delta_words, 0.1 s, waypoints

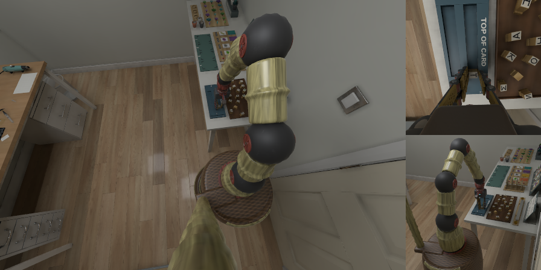R 119 830 552, 0 100 1, 99 0 13, 28. Base. Camera 869, 0 93 37, 100 0 0

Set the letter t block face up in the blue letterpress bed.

R left 1 away 1 tipaway 0 open 3 B500500501
